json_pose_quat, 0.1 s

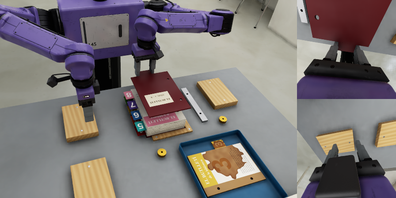R 470 -143 106, 0 0 -100, 100 0 0, 58. L 327 107 116, -1 0 -100, 1 -100 0, 49. Base. Camera 1090 -183 726, -68 28 -68, 33 94 6
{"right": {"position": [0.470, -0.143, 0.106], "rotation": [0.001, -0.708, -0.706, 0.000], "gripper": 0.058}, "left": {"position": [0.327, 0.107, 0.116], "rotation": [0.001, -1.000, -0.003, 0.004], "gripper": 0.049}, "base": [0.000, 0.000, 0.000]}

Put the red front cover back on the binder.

{"right": {"position": [0.470, -0.142, 0.106]}, "left": {"position": [0.327, 0.104, 0.103], "rotation": [-0.001, -1.000, -0.001, 0.002], "gripper": 0.039}}
